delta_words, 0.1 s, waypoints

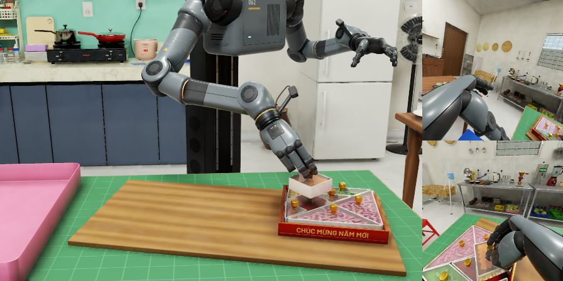R 227 381 1068, 57 82 -1, -2 0 -100, 7, tips 17 35 123, 25 60 125, 6 57 124, -14 43 56. L 520 187 1569, -27 55 -79, -84 27 47, 96, tips 17 13 122, 29 -106 123, 6 -107 125, -18 -107 121. Base. Camera 512, 0 28 96, 100 1 0

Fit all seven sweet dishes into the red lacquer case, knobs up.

R down 15 close 7t505529486i499484494m500486493r500499500 L right 0 B500500500
